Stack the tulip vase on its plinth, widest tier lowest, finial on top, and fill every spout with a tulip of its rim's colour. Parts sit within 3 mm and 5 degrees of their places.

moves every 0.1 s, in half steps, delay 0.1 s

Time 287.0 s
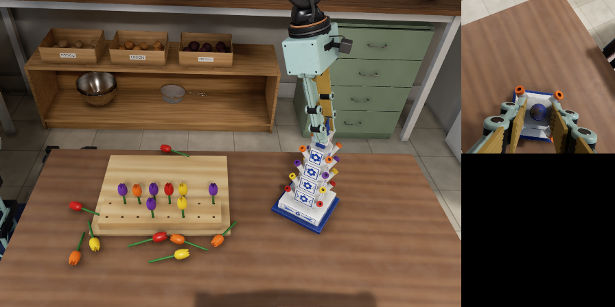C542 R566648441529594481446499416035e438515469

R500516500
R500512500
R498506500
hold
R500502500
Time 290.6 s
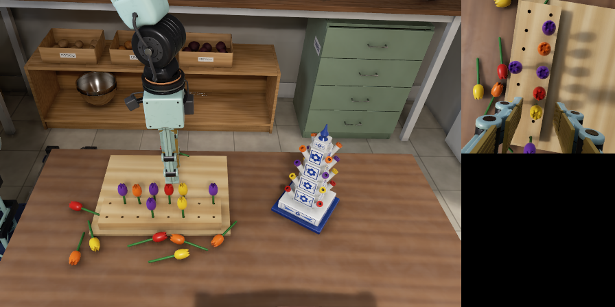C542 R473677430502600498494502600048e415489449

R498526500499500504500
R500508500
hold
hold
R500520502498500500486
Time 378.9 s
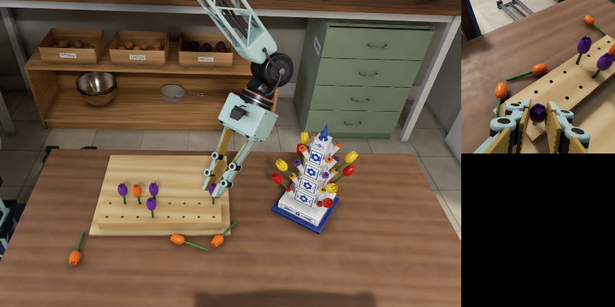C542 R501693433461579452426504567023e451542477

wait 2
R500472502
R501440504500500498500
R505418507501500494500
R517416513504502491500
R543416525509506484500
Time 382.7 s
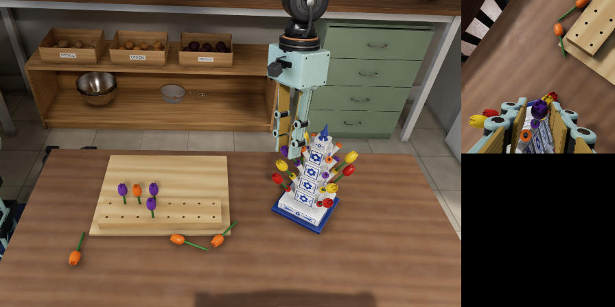C542 R546658437502597475446522581034e441520470

R469454496500500502500
R447456498499502506500
R433484500497504515500
R409518505495504527500
R388540509490506536500
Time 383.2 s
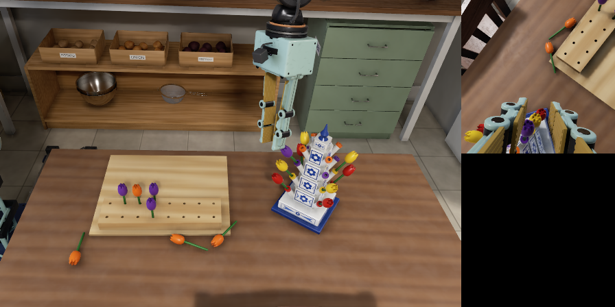C542 R533651436496596473446520582034e435510470

R380560510487508541500
R380566510486506545500
R381566508484506546500
R383570507482506546500
R385572507482504546500
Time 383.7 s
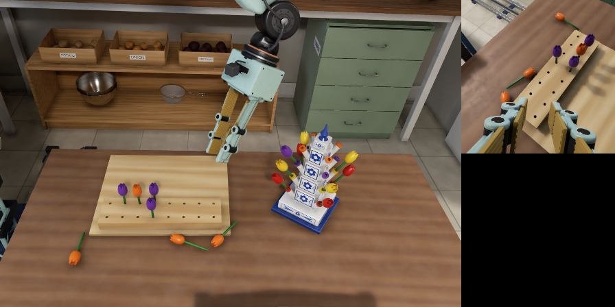C542 R500667439462585464444511582034e440518475

R387572503484504546500
R402566498487504539500
R421556492491504530500
R443542486495504519500
R462532483
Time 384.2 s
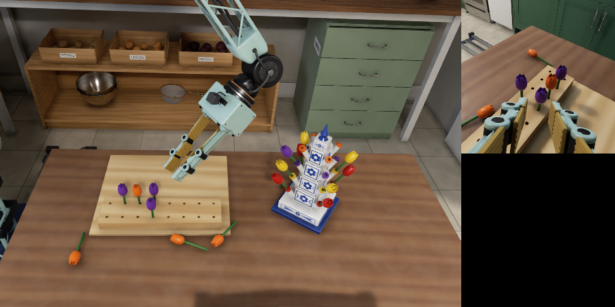C542 R474684438437565456444502583034e450539479

R482518489
hold
hold
hold
R488512492
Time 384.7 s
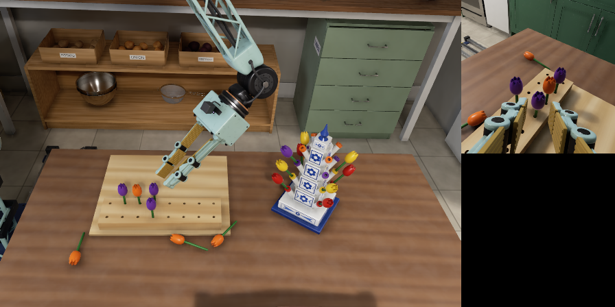C542 R471687436436563457445501584034e451543477

R479524486498500500500
R474528482
R477524486
R483516487
R488512490
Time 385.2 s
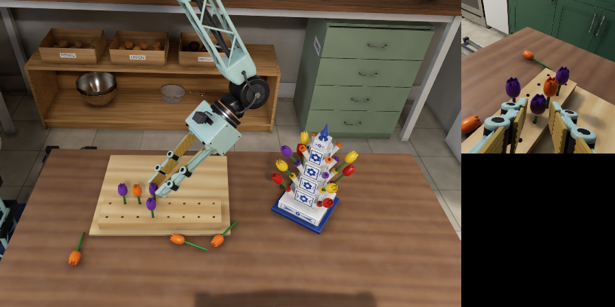C542 R465693432435562456445502584034e451545475

R493506495
hold
hold
R500500500
R500500500500502500483
hold
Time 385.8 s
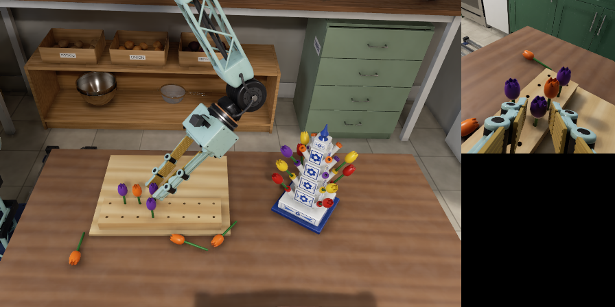C542 R464694432435563456445502584034e451545474

R500500498500500500500
hold
R500500500
hold
R500500500500500500494
R500500500
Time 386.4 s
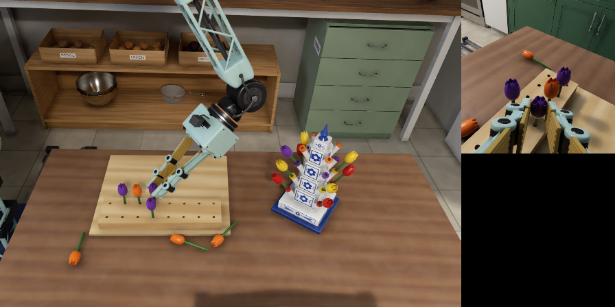C542 R464694431435563457446502584023e451545473

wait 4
R500468502
R502434502498502498500
R514414499494508489500
R530410496490518478500
R555406492481536465500
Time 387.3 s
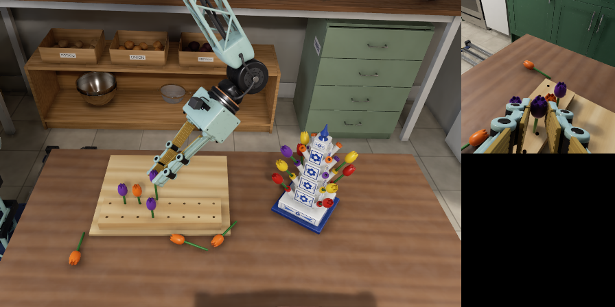C542 R466680432438565457449509586023e447534474

R575406488475550452500
R587416488474556448500
R589426487474558448500
R593434487476562448500
R594442489478562449500
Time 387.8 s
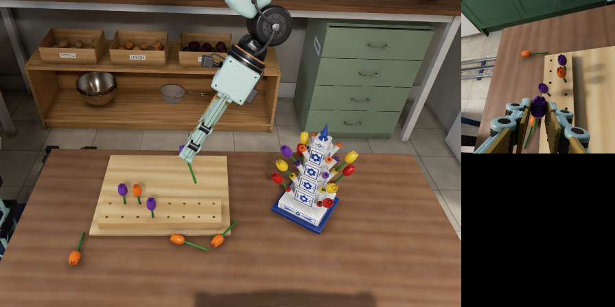C542 R488657429453582467508541591023e438515469

R594448491480564449500
R596452490483566450500
R598458492487568452500
R601464494489570451500
R601468495491570453500
